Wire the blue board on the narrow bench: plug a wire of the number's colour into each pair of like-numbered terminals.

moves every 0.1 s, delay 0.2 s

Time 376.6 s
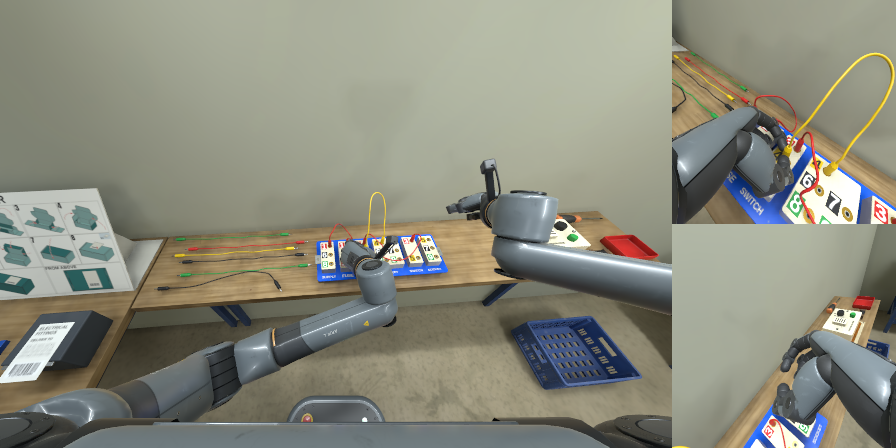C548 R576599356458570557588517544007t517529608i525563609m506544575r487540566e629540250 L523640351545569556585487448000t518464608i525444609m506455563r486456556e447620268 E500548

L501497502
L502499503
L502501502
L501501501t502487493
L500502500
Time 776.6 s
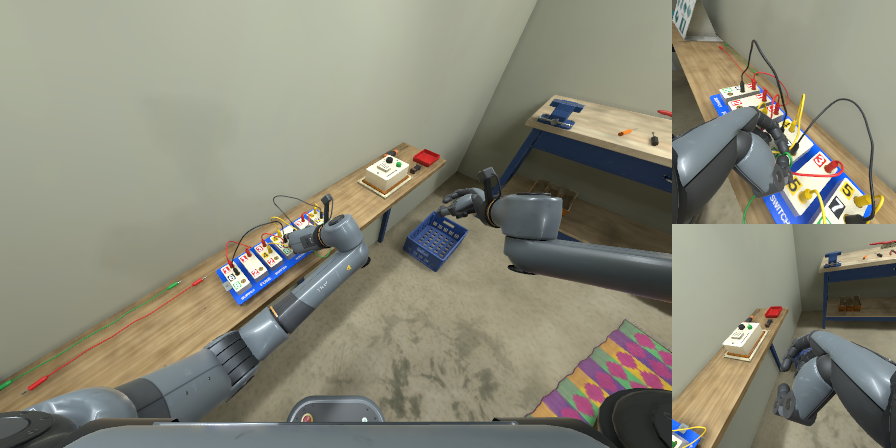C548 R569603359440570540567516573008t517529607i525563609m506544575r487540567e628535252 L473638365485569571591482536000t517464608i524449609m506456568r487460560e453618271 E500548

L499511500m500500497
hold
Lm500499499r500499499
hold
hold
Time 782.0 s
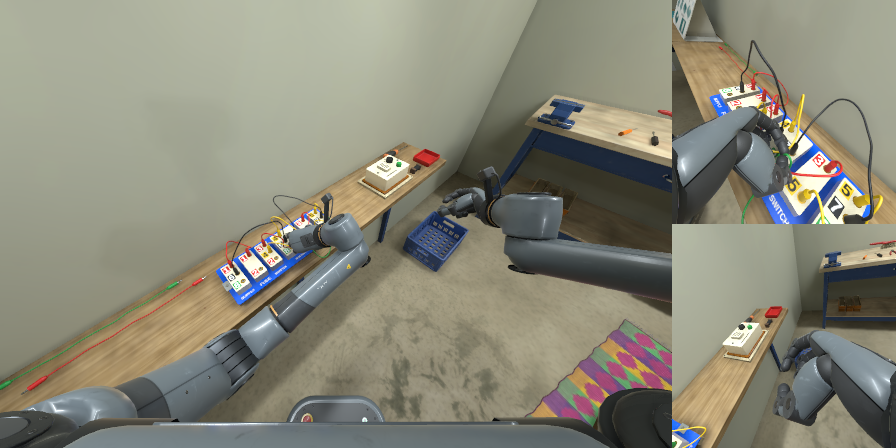C548 R569603359440570540567516573008t517529607i525563609m506544575r487540567e628535252 L473637365485569570591482536000t516463608i524450608m506456570r487460562e453617271 E500548

L499508500
L499510500m500500497r500499498
L498512500
hold
Li499507497m500499498r500499499
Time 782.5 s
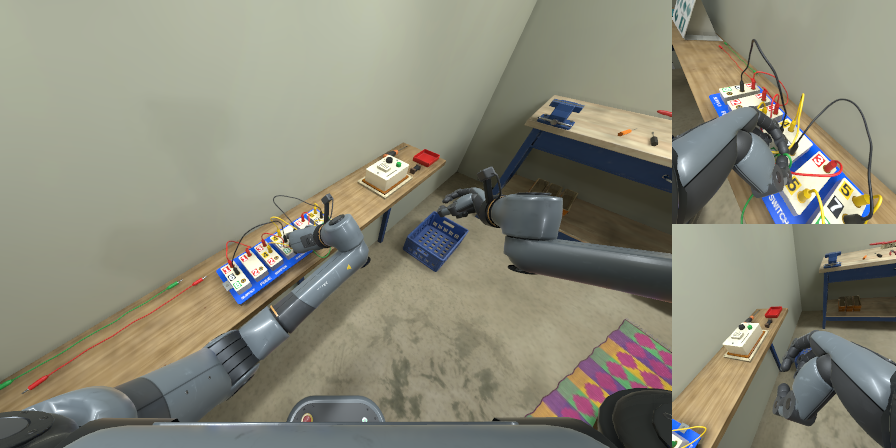C548 R569603360440569540567515573008t517529607i525563609m506544575r487540567e628535253 L473638365485569571591482536000t516463607i524450607m506456566r487459558e453618272 E500548

hold
hold
L499513501
L498514501
L498516501
L498518502
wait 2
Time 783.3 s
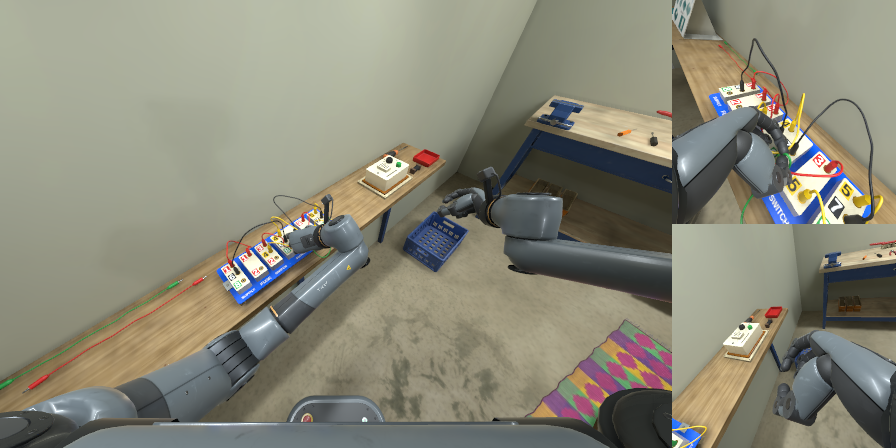C548 R569603360440569540567515573008t517529607i525563609m506544575r487540567e628535253 L473638366485568572591482536000t516464607i524451606m506455563r487458557e453618272 E500548

hold
L498518503
hold
L498519503
hold
hold
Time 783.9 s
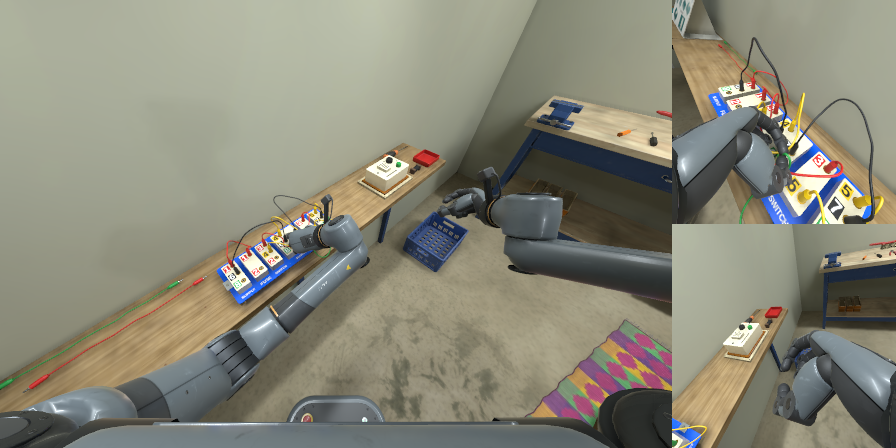C548 R569603360440569540567515573008t517529607i525563609m506544575r487540567e628535253 L473638366485568572591482536000t516464607i524451605m506455563r487458557e453618272 E500548

hold
hold
L500506502t503488495r500499500
L500498502t503492497i500501500m500501502r500500502
L500497503t502500499i501492502m500500506r500501505
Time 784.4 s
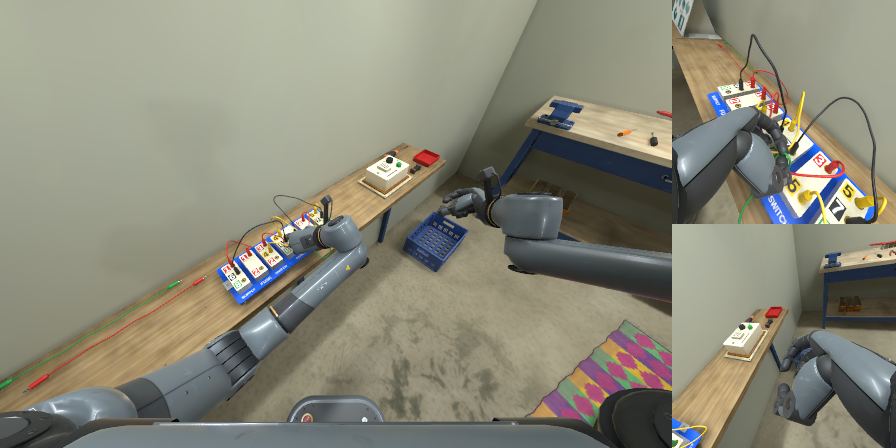C548 R569603360440569540567515573008t517529607i525563609m506544575r487540567e628535253 L473639366485569571591482536000t516464607i524451605m506455563r487458557e453618272 E500548

R499500501500500499500 L500497501t501506500i501487503m500502508r500501505
R495498500499498496500 L501495494t501508500i501487503m500501508r500501506e497500499
R488497501498496492500 L503493486t500508501m500500506r500501505
R481496503497495486500 L504485482t500504500i500497500r500501504e504505487
R475496504495493481500 L504474480t500501500e510505486
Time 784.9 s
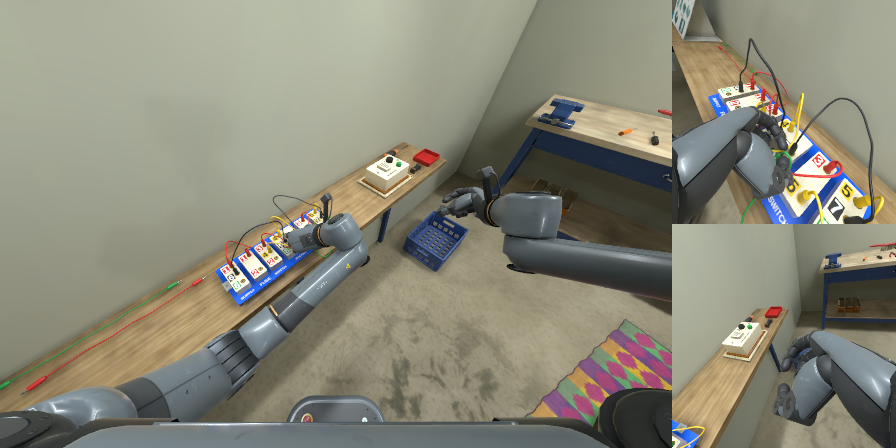C548 R568603359441571539566514574008t517529607i525563609m506544575r487540567e628535252 L473637364485570570591483536002t517467607i525439609m506457572r487459562e453618271 E500548

R471495504494491478500 L504462483t500499500i500501500r500500501e519503487
R471495504494491479500 L502466489e521500490
R481497502496494486500 L501484496e513499495
R493499501 L500497500
hold
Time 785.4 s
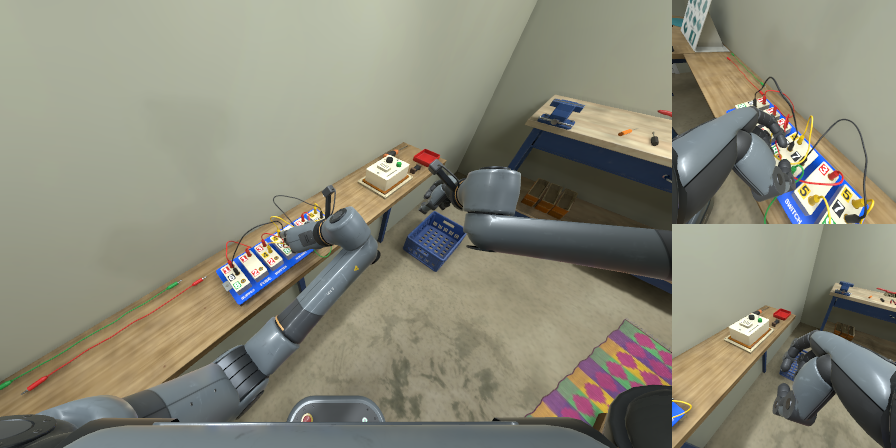C548 R556601361464590526558500582008t517529607i525563609m506544575r487540567e625539267 L475623355486570570591482536007t517470607i525437609m506456575r487460566e459620265 E500548

hold
hold
hold
hold
hold
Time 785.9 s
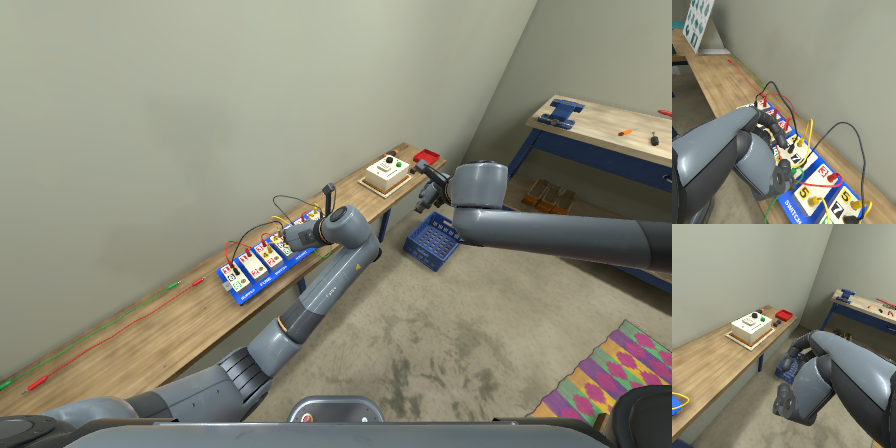C548 R555601361468592524556498583008t517529607i525563609m506544575r487540567e624540270 L475622355485570570591483537007t517470607i525437609m506456575r487460567e460619265 E500548

L500501500
hold
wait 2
R499500499 L500499499
R499499497501500500500 L500498498
hold
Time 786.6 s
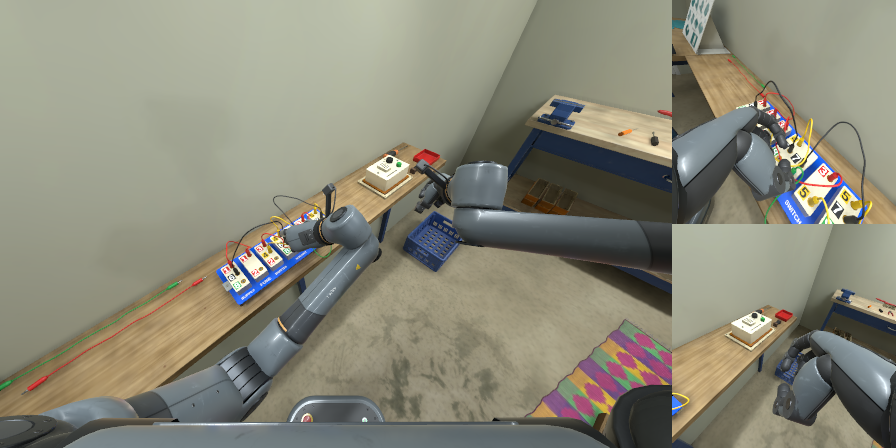C548 R555601361468592524556498583008t517529607i525563609m506544575r487540567e624540269 L475623355485570570591483537007t517470607i525437609m506456575r487460567e460619265 E500548

hold
hold
hold
R486498502497496490500
R475497504495493481500
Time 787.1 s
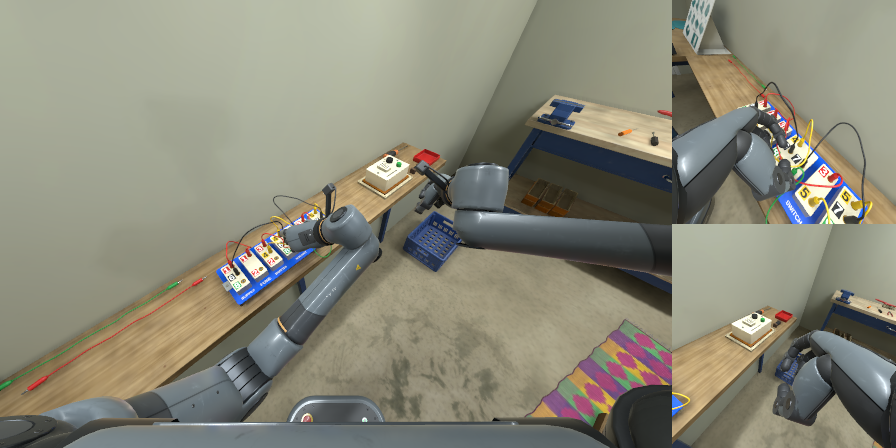C548 R555601360468591525556497583008t517529607i525563609m506544575r487540567e624540269 L475622355485570570591482537007t517470607i525437609m506456575r487460567e460620264 E500548

R479497503496494485500
hold
hold
hold
hold
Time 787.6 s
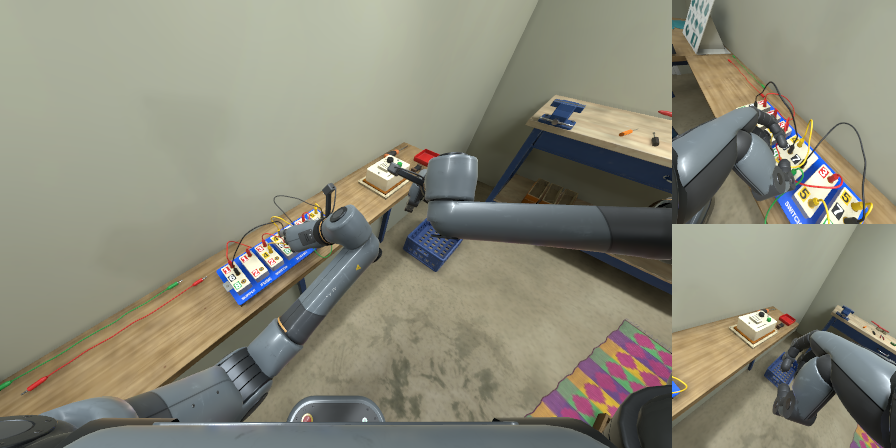C548 R548600360484597518548492587008t517529607i525563609m506544575r487540567e620542279 L475622355485570570591482537007t517470607i525437609m506456575r487460567e461620264 E500548

R499500501
hold
R499500501
hold
hold
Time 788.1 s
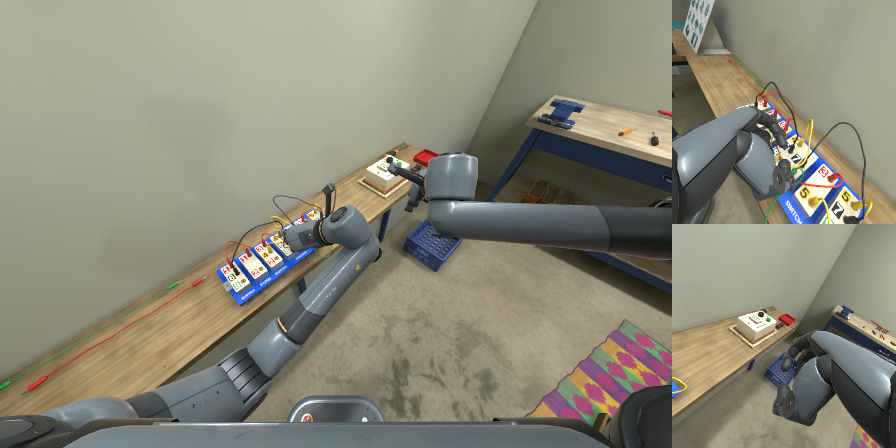C548 R548600360483597518549492587008t517529607i525563609m506544575r487540567e620542279 L475622355485570570591482537007t517470607i525437609m506456575r487460567e460620264 E500548

L498496499501504500500
R499500500 L497491499501508500500e485503499
L495486497500513500500e479505498
L494481496500518500500e476505494
L491478495500522500500
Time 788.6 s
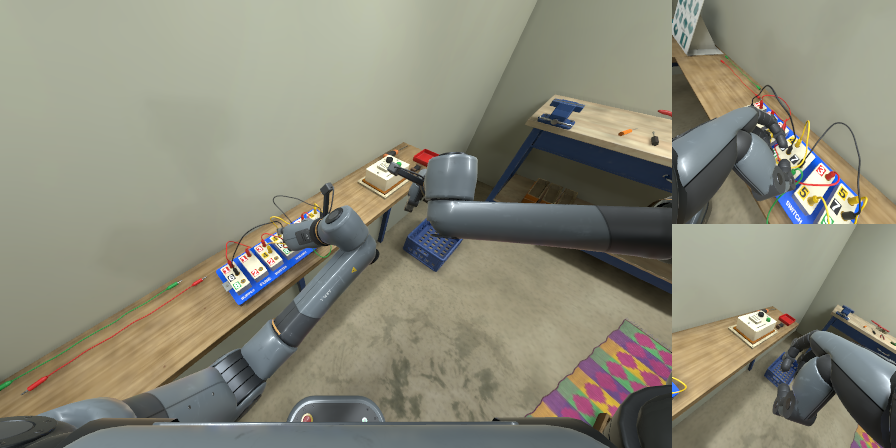C548 R548600361483597518549492587008t517529607i525563609m506544575r487540567e619542279 L475620355491569572594482529007t517470607i525437609m506456575r487460567e457620264 E500548

R499499500500500499500 L489474495500525500500
R495499500499499496500 L484472494500525501500
R489498501498497492500 L480471494500525501500
R482498502497494487500 L477472495500523501500e468499492
R476497503496493483500 L477474495500520501500e471498494
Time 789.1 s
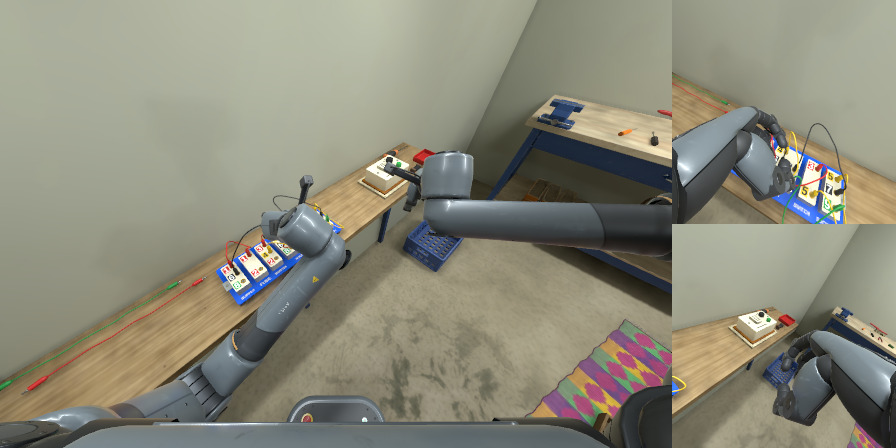C548 R547600361487598518547491588008t517529607i525563609m506544575r487540567e619542281 L469607352521569569598483487007t517470607i525437609m506456575r487460567e443623259 E500548

R471496503495492480500e468497537 L482480496501516500500e479498495
R469496503494491478500e462495538 L488487497501511500500e488498495
R469496503494490477500e458495536 L494493499e494499498
R469497503494491477500e455495533 L499497500500501500500
R471498502495491479500
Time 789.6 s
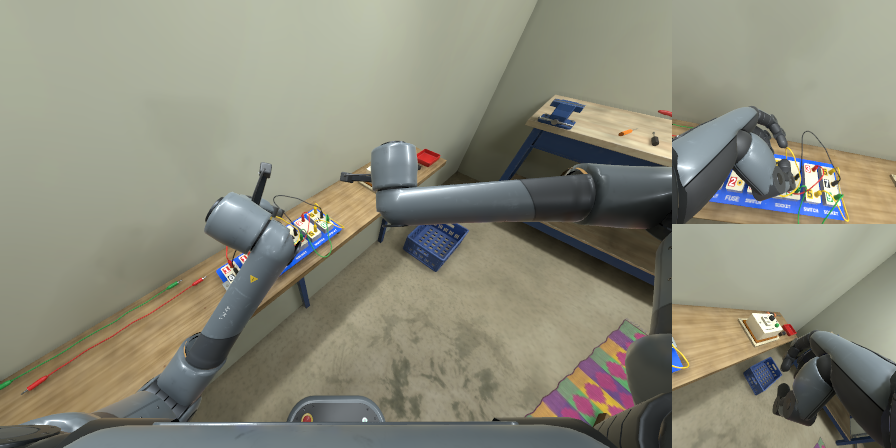C548 R534598362519598510529485595008t517529607i525563609m506544575r487540567e605542297 L461596349540569560590484459007t517470607i525437609m506456575r487460567e430622255 E500548

R474497502495492481500
R480498501496494485500
R486499500498496490500
R494499500499498495500
hold
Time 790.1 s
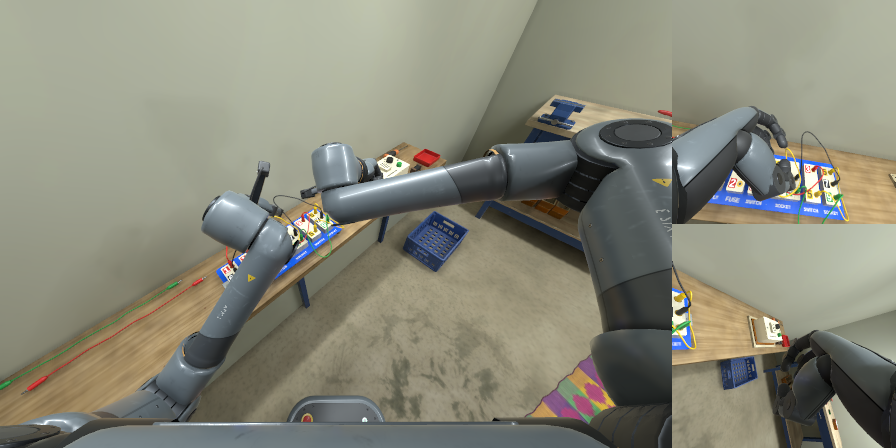C548 R522596362550586507510486599008t517529607i525563609m506544575r487540567e584539310 L461596349540569560590484458007t517470607i525437609m506456575r487460567e430622255 E500548

hold
R500500500
hold
Re502513501
Re504528501
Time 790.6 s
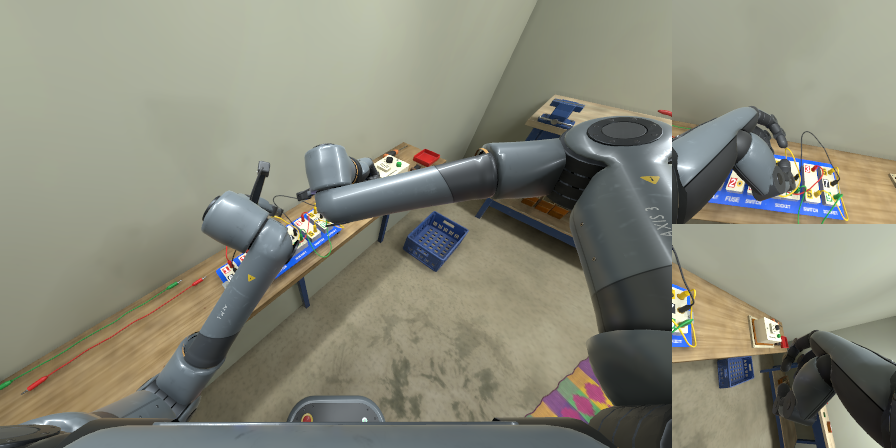C548 R521596362553585507508486599008t517529607i525563609m506544575r487540567e581539311 L461595349540569560590484458007t517470607i525437609m506456575r487460567e430622255 E500548

Re504537500
R501502500e502538499
Re500536498
Re497536497
Re497532496
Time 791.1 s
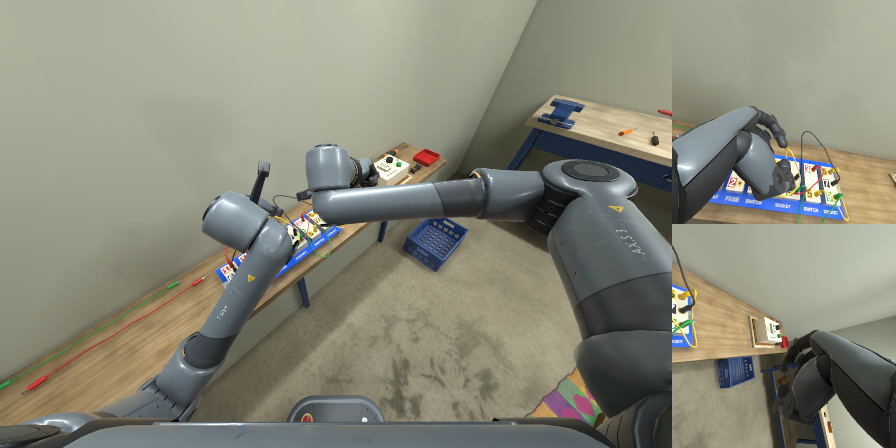C548 R521596362552585507508486599008t517529607i525563609m506544575r487540567e582553311 L461596349540569560590484458007t517470607i525437609m506456575r487460567e430622255 E500548

R501500499
hold
hold
hold
hold
B500500505
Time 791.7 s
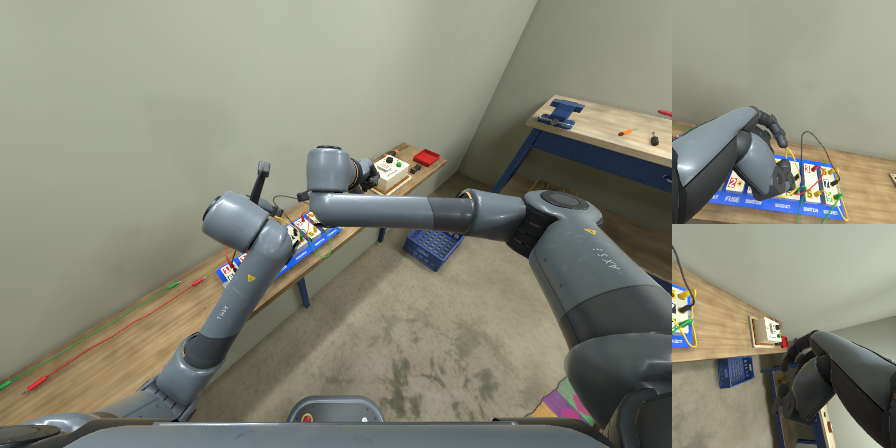C548 R521596362552585508508486599008t517529607i525563609m506544575r487540567e582565310 L461596349540569560590484459007t517470607i525437609m506456575r487460567e430622255 E500548

B500500514
B500500527
R498500500 L498500499 B500500539
R497500500 B500500549
R497500500500499499500 B500500557
L499500500 B500500564
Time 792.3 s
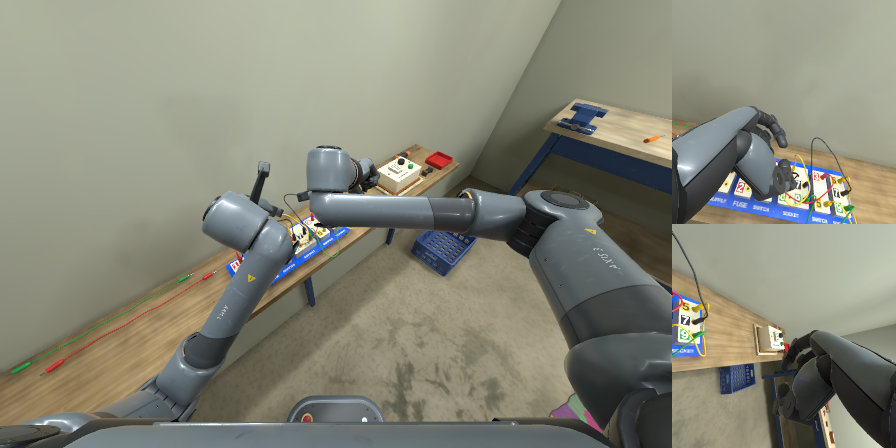C548 R521596362552585508508486599008t517529607i525563609m506544575r487540567e581565310 L461596349540569560590484459007t517470607i525437609m506456575r487460567e429622255 E500548

R500499500500500500500 B500500570
L499500499 B500500575
R499500499 B500500579
R499500499 B500500581
B500500582
